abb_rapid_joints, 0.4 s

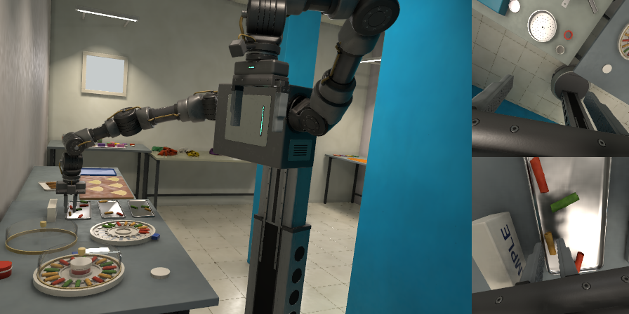R joints 69 51 -103 40 -60 12 9, 507 -629 27, 0 -1 -100, -96 26 -1, 21. L joints 148 39 -139 97 -81 40 132, 488 403 486, 0 0 -100, 0 -100 0, 110. Torso joints 851. Base. Camera 1010 930 509, -67 -74 -13, -75 66 9
T_ROB_R: MoveAbsJ [68.9,50.9,-102.7,40.1,-60.2,12.4,9.4], vmax, fine, tool0;
T_ROB_R: g_MoveTo 20.6;
T_ROB_L: MoveAbsJ [147.7,39.4,-138.6,96.9,-80.7,40.1,132.0], vmax, fine, tool0;
T_ROB_L: g_MoveTo 110.0;
Set_torso [851.4];
Set_base [0.0,0.0,0.0];

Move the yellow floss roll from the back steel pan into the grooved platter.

T_ROB_R: MoveAbsJ [68.1,52.5,-101.6,43.3,-59.7,10.7,10.6], vmax, fine, tool0;
